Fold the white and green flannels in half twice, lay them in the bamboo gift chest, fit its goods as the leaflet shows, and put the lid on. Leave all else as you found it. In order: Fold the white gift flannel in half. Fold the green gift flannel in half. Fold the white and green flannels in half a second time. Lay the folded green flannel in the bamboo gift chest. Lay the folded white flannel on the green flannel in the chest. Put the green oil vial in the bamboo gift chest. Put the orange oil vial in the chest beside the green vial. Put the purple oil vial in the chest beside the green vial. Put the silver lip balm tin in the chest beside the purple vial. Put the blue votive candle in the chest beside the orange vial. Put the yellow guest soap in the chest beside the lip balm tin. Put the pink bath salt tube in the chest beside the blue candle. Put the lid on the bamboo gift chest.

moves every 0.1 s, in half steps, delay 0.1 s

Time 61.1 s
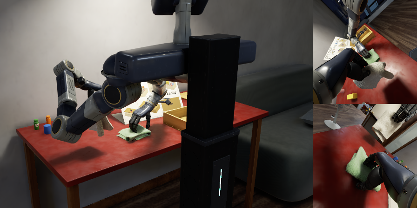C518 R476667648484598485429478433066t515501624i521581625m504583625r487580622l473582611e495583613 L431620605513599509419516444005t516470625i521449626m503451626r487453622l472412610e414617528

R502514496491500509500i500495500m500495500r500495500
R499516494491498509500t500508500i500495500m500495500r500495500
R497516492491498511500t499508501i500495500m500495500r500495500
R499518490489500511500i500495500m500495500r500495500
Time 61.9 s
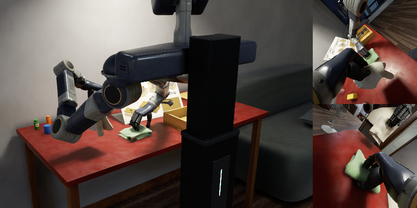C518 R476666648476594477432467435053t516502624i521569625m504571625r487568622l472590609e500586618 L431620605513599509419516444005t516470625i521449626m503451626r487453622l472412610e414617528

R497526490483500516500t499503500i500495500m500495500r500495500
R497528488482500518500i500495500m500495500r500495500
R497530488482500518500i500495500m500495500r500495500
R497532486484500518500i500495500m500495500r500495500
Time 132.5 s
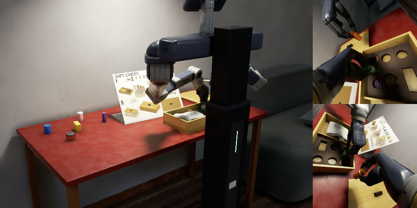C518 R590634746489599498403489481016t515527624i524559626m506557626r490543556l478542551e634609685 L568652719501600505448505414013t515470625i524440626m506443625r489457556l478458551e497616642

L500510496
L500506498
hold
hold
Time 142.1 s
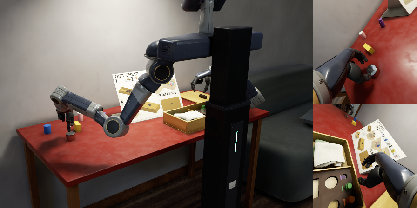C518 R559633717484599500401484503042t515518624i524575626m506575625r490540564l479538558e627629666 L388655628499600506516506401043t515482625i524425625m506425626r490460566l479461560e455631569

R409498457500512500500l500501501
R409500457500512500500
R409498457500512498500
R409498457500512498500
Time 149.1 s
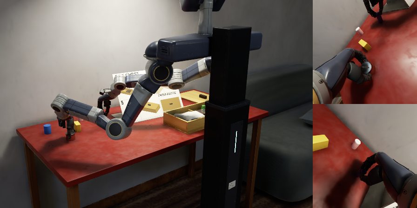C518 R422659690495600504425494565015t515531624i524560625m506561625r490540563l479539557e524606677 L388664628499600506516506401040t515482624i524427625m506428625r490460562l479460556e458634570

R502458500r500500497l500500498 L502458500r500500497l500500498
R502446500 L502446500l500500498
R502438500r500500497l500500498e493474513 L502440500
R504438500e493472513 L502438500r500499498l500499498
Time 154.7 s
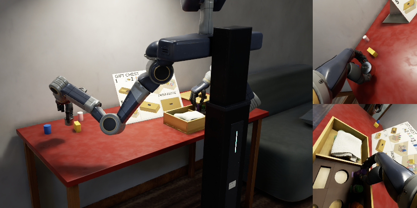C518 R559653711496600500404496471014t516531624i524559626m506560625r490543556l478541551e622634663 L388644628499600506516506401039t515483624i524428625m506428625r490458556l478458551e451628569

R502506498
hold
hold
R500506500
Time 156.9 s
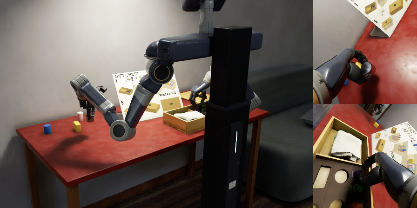C518 R559650711496600500404496472033t515522624i524569626m506570625r490542558l478541552e624632666 L418643640500600507499507400039t515483624i524428625m506428625r490458556l478458551e464638572

R530470541500522500500r500500504l500499504 L594496537502514500500
R542492558498530500500r500500504l500500503 L596496537502516500500
R549502566498534502500t500499500r500500502l500500502 L596498535500516498500
R547502566500534500500r500500502 L596498537500514498500e521510510
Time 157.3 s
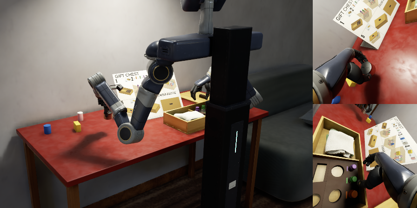C518 R566645722495600500401495490060t515509624i523584626m506584625r490541563l478540557e626629668 L440642649500600507487507401039t515482624i524428625m506428625r490458556l478458551e472642575

R540500556500530500500 L594496537502514500500e517508508
R530500541500522500500r500500502l501500501 L594496535502516500500
R516500521500512500500 L594498535500516498500
R505500506r500499501 L594498537500514498500
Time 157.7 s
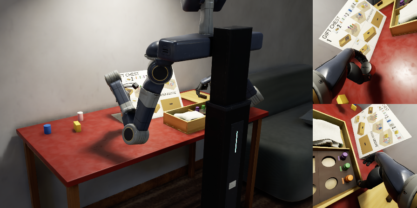C518 R574645733494600500401495509061t515509624i523584626m506584625r490541565l478540559e627628670 L458642656501600507478507403039t515483624i524428625m506428625r490458556l478458551e475643577

L594498537502514500500
L594498535502516500500
L594498535502516500500
R500498496 L594498535502514500500
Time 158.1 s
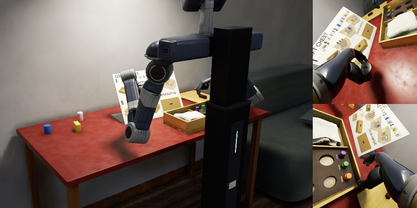C518 R574645734495600500401495510061t515509624i523584626m506584625r490540566l479540559e627628670 L482642666502600507465507407039t515482624i524428625m506428625r490458556l478458551e475643583

L594498537502514498500
L594498537502516498500e476484545
L594498535502516500500e477482550
L594498535502514500500e483482558
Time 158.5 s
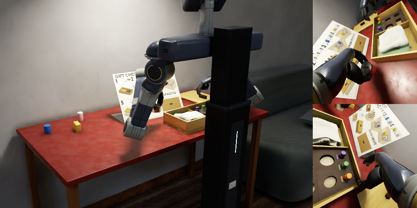C518 R574645734495600500401495510061t515509624i523584626m506584625r490540566l479540559e627628670 L504642675503600507454508411039t515483624i524428625m506428625r490458556l478458551e470640593

L594498535502514498500e490480565
L592498537502514498500e497478569
L592498537502514500500e505474570
L594498537502516500500e513472571
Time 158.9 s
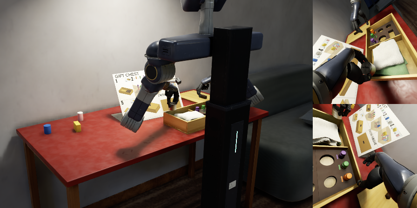C518 R574645734495600500401495510061t515509624i523584626m506584625r490540566l479540559e627628670 L522642682504600507446508416039t515483624i524428625m506428625r490458556l478458551e469636605

L594498535502516498500e519472571
L592498535502514498500e527470568
L592498537502514498500e535468567
L592498537502514498500e540466564
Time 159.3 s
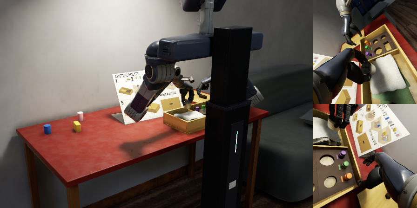C518 R574645734495600500401495510061t515509624i523584626m506584625r490540566l479540559e627628670 L546642691505600506435508424039t515483624i524428625m506428625r490458556l478458551e475628625

L590500537504514498500
L586506536504514498500
L567526528502512500500
L542546518
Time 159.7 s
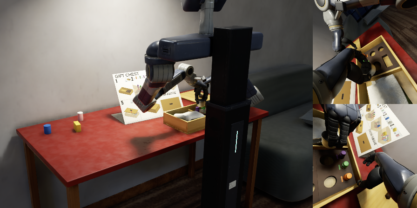C518 R574645734495600500401495510061t515509624i523584626m506584625r490540566l479540559e627628670 L566643700506600506427509432039t515483624i524428625m506428625r490458556l478458551e486621636

L519552508502502498500
L502546500
L496528498
hold
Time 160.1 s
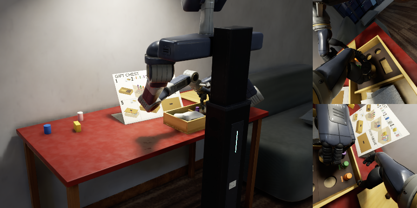C518 R574645734495600500401495510061t515509624i523584626m506584625r490540566l479540559e627628670 L570654701507600506426509434039t515483624i524428625m506428625r490458556l478458551e488624634

hold
hold
hold
hold
L498498496
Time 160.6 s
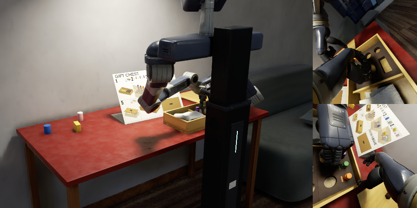C518 R574645734495600500401495510061t515509624i523584626m506584625r490540566l479540559e627628670 L570654701507600507426510433039t515483624i524428625m506428625r490458556l478458551e488624633

R498498496 L496500496
L498500496
hold
hold
hold
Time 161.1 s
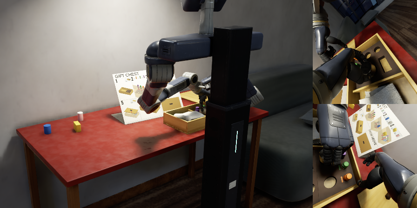C518 R574645734495600500401495510061t515509624i523584626m506584625r490540566l479540559e627628670 L570655701507600507426510433039t515483624i524428625m506428625r490458556l478458551e488625633

L500502498
L498506498
L498512498
L500514498
L500514498
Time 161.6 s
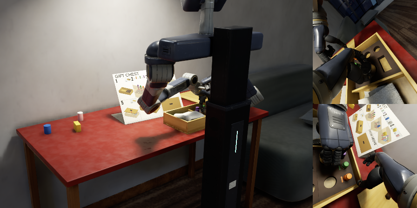C518 R574645734495600500401495510061t515509624i523584626m506584625r490540566l479540559e627628670 L569657701507600507426510433039t515483624i524428625m506428625r490458556l478458551e488625632

L500516496
L500518496
L500516498
L500514498
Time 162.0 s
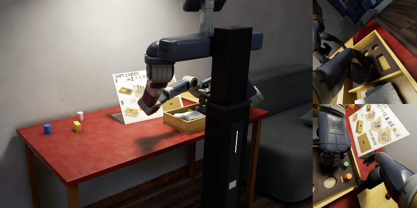C518 R574645734495600500401495510061t515509624i523584626m506584625r490540566l479540559e627628670 L569661701507600507426510433039t515483624i524428625m506428625r490458556l478458551e488627631

L500512496
L500506496
hold
Lt502489499i500507499m499506498r500499499
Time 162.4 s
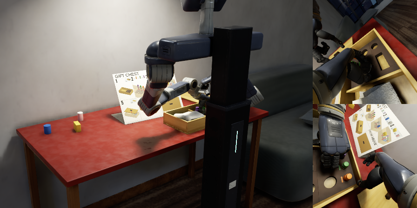C518 R574645733495600500401495510061t515509624i523584626m506584625r490540566l479540559e627628670 L570662701507600507426510433039t514482624i524428625m506428625r490458556l478458551e488627631

R500498498
hold
L500502496
L500500496
hold
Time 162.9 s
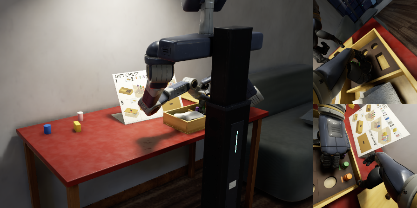C518 R574645734495600500401495510061t515509624i523584626m506584625r490540566l479540559e627628670 L570662701507600507426510433039t515483624i524428625m505429625r490457556l478458551e488627631

L500498496
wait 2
Lt501492499i499505499m500503499
L500496498t500497500i500502500m500501500
L500488498t500501500i500499500m500499500
L500478498t500502500i500498500m500498500
L500466498t500503500i500496500m500497500e495484515
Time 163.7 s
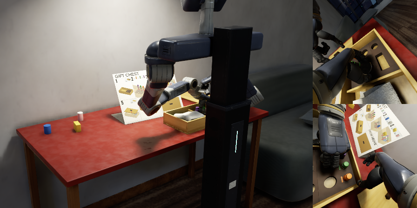C518 R574645734495600500401495510061t515509624i523584626m506584625r490540566l479540559e627628670 L570660701507600507426510433042t515484624i525427626m505428625r490457556l478458551e488626631

L498454498t500504500i500496500m500496500
L496442496t500511500i500487500m500487500r500502504l501502502
L489436493t500509500i499487500m501486500r500501504l501503503
L460452484500494500500r500502507l500502505
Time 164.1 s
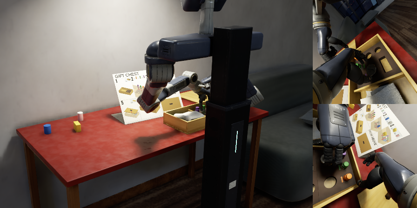C518 R574645734495600500401495510061t515509624i523584626m506584625r490540566l479540559e627628670 L569650701507599507426510433058t515491625i525418626m505419625r490458558l478460552e486622635

R499498492 L429472473498488500500l500501504
R495496466 L412488466498488500500r500500504
R492496438e496520454 L408496465500486500500r500500502l501500502e453528446
R492496434e493522450 L408500465500486502500r500500502l501500502
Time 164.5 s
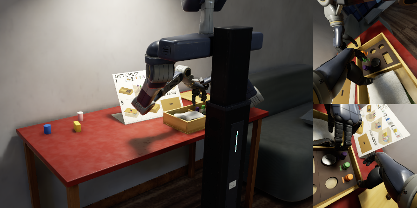C518 R573645729495600500401495510061t515509624i523584626m506584625r490540566l479540559e626630664 L553644696507599507432510427069t515495624i524412626m506412625r490459564l478461557e476628625

R493496444e490520461 L408502465498486502500t500499500
R497498468 L406502465498488502500r500500502l500500502
R499500490 L406502467498488502500
R500500498500500500500 L408502467498486500500
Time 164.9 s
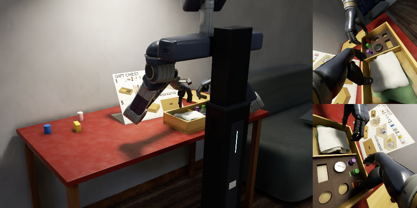C518 R572644720495600501401494510061t515509624i523584626m506584625r490540566l479540559e625633659 L532644688506600508440510421068t515495624i524412626m506412625r490459566l479461559e470634610

L408502465498486500500
L406500465498486502500
L406500465498486502500
L406502465498488502500
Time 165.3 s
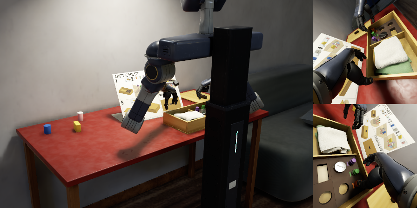C518 R572645720494600501401494510061t515509624i523584626m506584625r490540566l479540559e625633659 L512644681505600508449509414068t515495624i524412626m506412625r490459566l478461560e470639596

L408502467498488500500e503510451
L408500467500486500500e504508455
L408500467500486502500
L413500468498488502500
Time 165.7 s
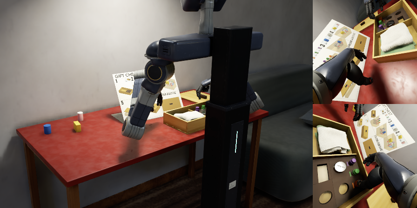C518 R572645720494600501401494510061t515509624i523584626m506584625r490540566l479540559e625633659 L491644674504600508458509410068t515495624i524412626m506412625r490459566l478461560e472642585

L421500470498488500500
L435500476498490500500
L454500482498494500500
L475500488500496502500
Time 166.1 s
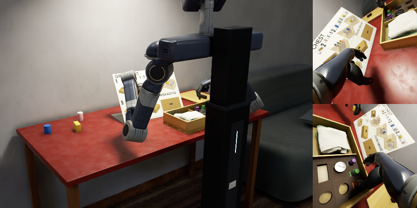C518 R572645720494600501401494510061t515509624i523584626m506584625r490540566l479540559e625633659 L476644669503600508465508407068t515495624i524412626m506412625r490459566l478461560e472642582

hold
L502498498500500500500
hold
L500500498
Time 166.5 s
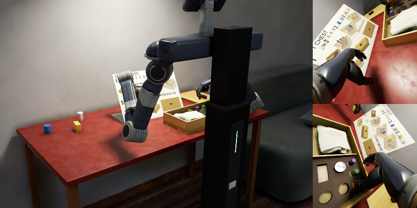C518 R572645720495600501401494510061t515509624i523584626m506584625r490540566l479540559e625633659 L473644668503600508467508406068t515495624i524412626m506412625r490459566l478461560e473642581

hold
hold
R502500496
L502500498
hold
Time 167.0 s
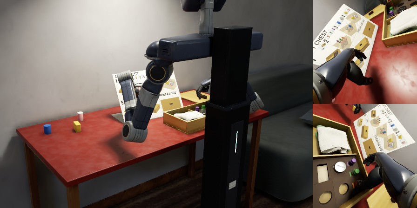C518 R572645719494600501401494510061t515509624i523584626m506584625r490540566l479540559e625633658 L473645668503600507467508406068t515495624i524412626m506412625r490459566l478461560e473643581

hold
hold
B501503500
B506511500
L498500498 B512523500
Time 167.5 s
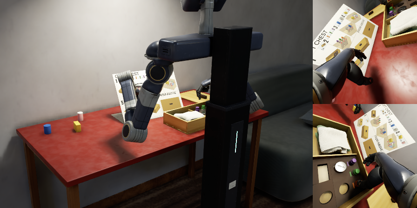C518 R572645719494600501401494510061t515509624i523584626m506584625r490540566l479540559e624633658 L473645668503600507467508406068t515495624i524412626m506412625r490459566l478461560e472643581

B518535499
B522544499
B525551500
B526554500
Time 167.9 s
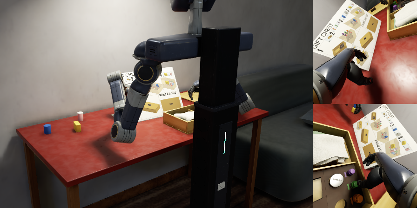C518 R553645716495600501401494511061t515509624i523584626m506584625r490540566l479540559e602633654 L454645664503600507467508406068t515495624i524412626m506412625r490459566l478461560e450643577

B527553499
B525550499
B522544500
B518536500
